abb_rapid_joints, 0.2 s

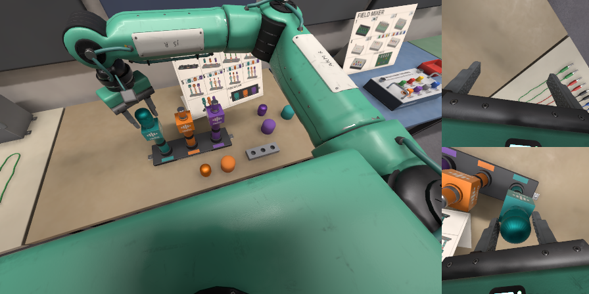R joints 98 4 -86 96 -82 95 -117, 476 111 225, 0 -1 -100, -49 87 -1, 53. L joints 100 80 -76 114 -78 111 -107, 448 460 297, -1 0 -100, -60 80 1, 110. Torso joints 593. Base. Camera 119 -17 567, 48 -15 -86, -30 -95 0
T_ROB_R: MoveAbsJ [97.5,4.0,-85.7,96.0,-82.5,94.6,-117.1], vmax, fine, tool0;
T_ROB_R: g_MoveTo 53.4;
T_ROB_L: MoveAbsJ [99.6,80.3,-75.8,113.5,-78.4,111.4,-107.2], vmax, fine, tool0;
T_ROB_L: g_MoveTo 110.0;
Set_torso [592.8];
Set_base [0.0,0.0,0.0];

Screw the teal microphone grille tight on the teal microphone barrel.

T_ROB_R: MoveAbsJ [97.4,4.1,-85.6,96.1,-82.6,94.7,-120.3], vmax, fine, tool0;
Set_base [0.1,-0.1,0.0];
